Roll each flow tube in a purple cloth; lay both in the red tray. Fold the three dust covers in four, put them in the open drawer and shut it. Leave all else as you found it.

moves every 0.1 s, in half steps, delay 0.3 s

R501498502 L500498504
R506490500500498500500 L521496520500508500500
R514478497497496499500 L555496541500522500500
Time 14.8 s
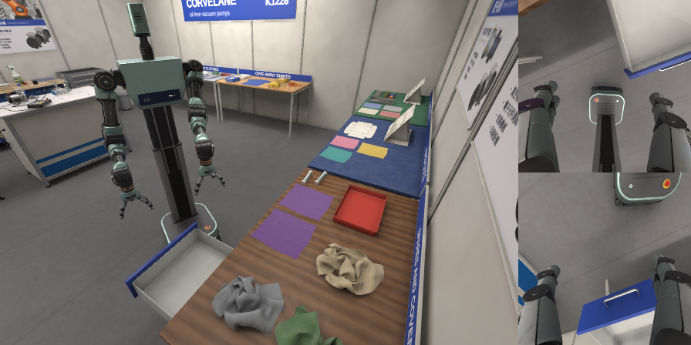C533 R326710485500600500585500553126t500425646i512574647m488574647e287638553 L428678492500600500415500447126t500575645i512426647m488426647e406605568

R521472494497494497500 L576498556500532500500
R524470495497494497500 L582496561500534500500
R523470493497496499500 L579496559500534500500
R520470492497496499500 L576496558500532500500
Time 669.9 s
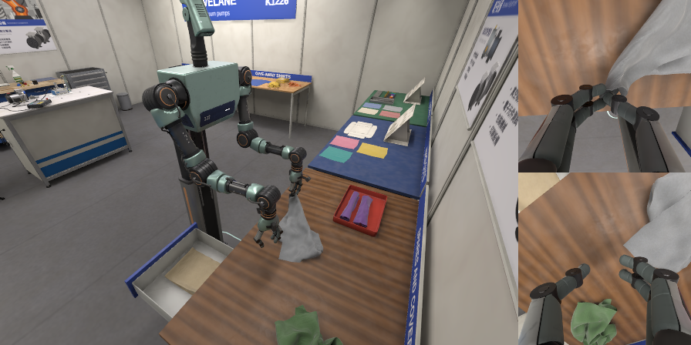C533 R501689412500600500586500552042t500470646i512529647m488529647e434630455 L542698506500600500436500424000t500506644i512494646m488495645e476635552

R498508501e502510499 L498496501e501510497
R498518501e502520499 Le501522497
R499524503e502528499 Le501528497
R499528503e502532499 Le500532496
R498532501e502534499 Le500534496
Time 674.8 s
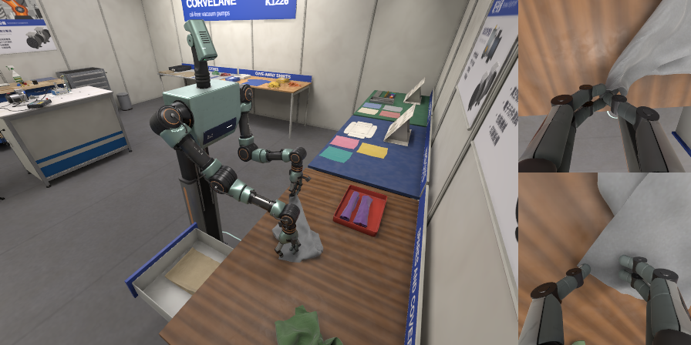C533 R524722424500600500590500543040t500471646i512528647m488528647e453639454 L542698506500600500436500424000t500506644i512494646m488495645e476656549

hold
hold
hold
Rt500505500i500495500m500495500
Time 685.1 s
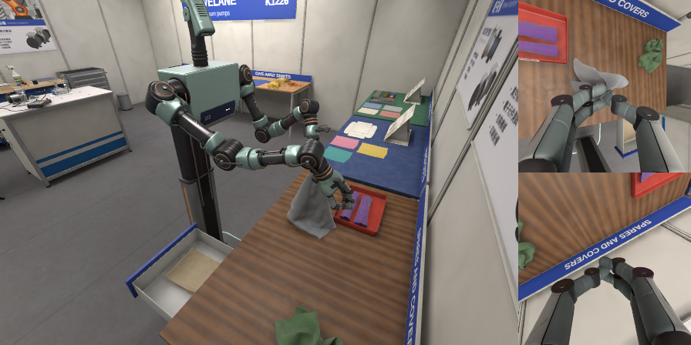C533 R567631401558581491566460564000t500498642i512500645m488501645e464602442 L558632487510584447446460426000t500506644i512494646m488495645e501630557

Rt500495502i500507503
Rt500494502
Ri500507503
Ri500507503m500506502
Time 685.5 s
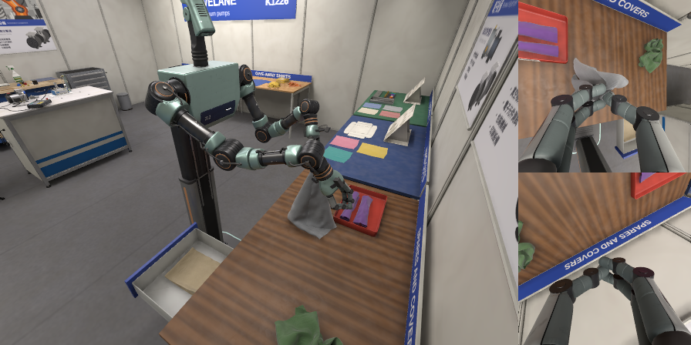C533 R567631401558581491566460564000t500498641i512500644m488501645e464602443 L559632487510584447446460426000t500506644i512494646m488495645e501630558

hold
Rt500495501
R483508507497492499500t500496501i500504501m500504501
R461526515492478497500t500486503i500515502m500514502
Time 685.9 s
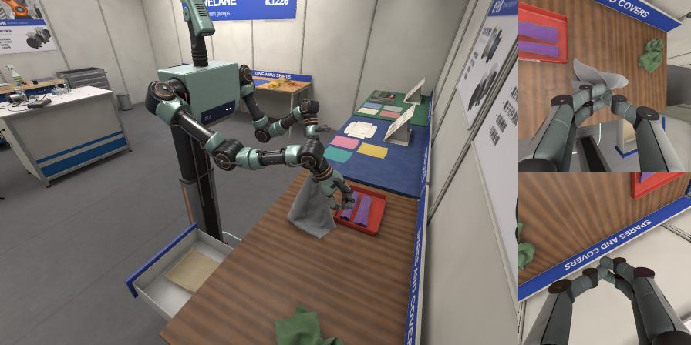C533 R567631401558581491566460564000t500495642i512504646m488505646e464602443 L559632487510584447446460426000t500506644i512494646m488495645e501630558

R444540522490470495500t500474503i500524501m500525501
R440542523487466494500t500473501i500523500m500527500
R440542523487466494500i500519499m500519499
R442544523488466496500i500511499
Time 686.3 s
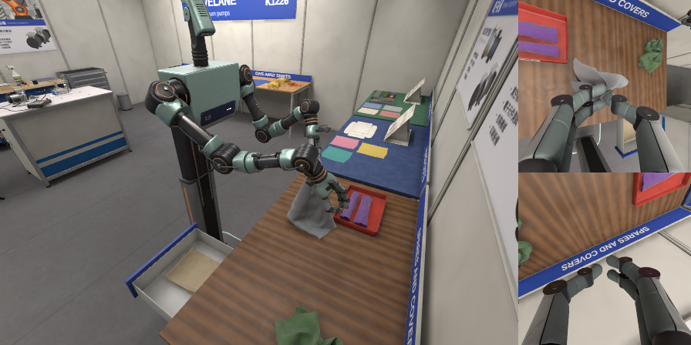C533 R562635403560580494558462572013t500484644i512514648m488514648e461607444 L559632487510584447446460426000t500506644i512494646m488495645e501630558

R444542522488468496500t500498500i500505499m500503499
R445544524488466496500 L500500500
R443544524488466496500
R443542524488466496500
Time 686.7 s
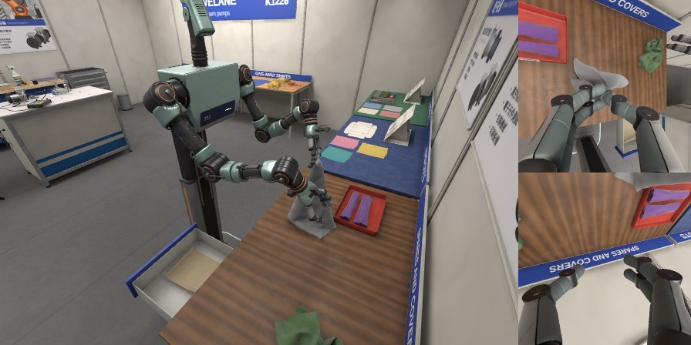C533 R550645408563577502537468587057t500462645i512536648m488537647e449619448 L558632487510584447446460426000t500506644i512494646m488495645e501630558

R443544524488466496500
R442544523488466496500t500501501i500499500m500499500
R444540522490468495500
R445542524490468495500t500501500
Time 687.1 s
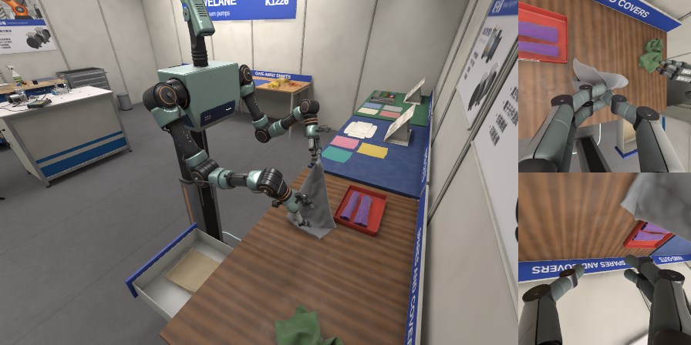C533 R538655414564576511512476596057t500462645i512536647m488537647e437627450 L559632487510584447446460426000t500506644i512494646m488495645e501630558

R443544524488466496500
R445542524488466496500
R443542524488466496500
R445542524488466496500i500500499
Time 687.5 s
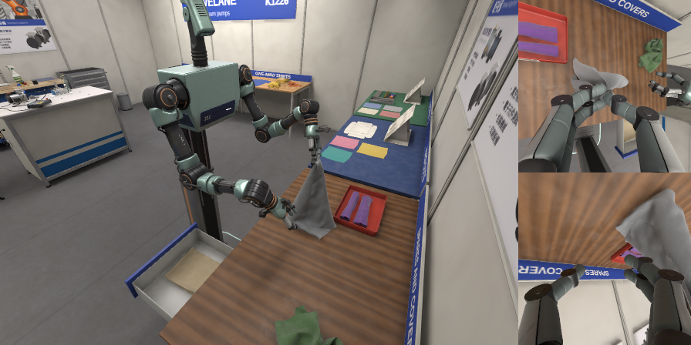C533 R526665419562575520487485598056t500463646i512536647m488536647e425632451 L559632487510584447446460426000t500506644i512494646m488495645e501630558

R445544524488466496500
R445542524488468496500
R458532519490476497500
R478514511495488498500
